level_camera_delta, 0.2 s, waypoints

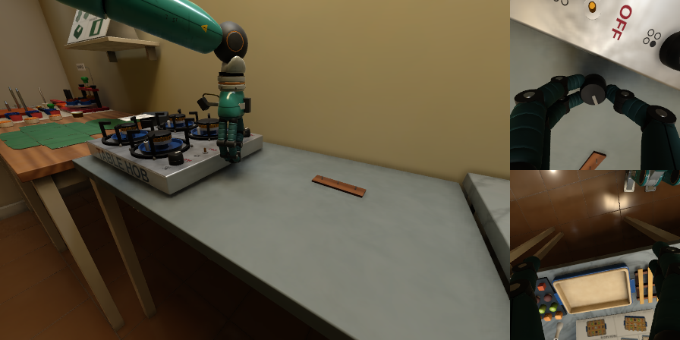R 399 -33 -308, 0 100 0, -71 0 71, 126, tips 0 -75 146, 12 74 147, -12 74 147. L -51 183 474, 0 100 -1, 27 1 96, 21, tips 0 19 144, 12 -19 146, -12 -19 146. Base. Head 45 26. Camera 241, 0 44 90, 100 0 0

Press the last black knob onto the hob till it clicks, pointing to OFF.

R500500500 L476466507499468500485t500473486i500523491m500523490 E499500
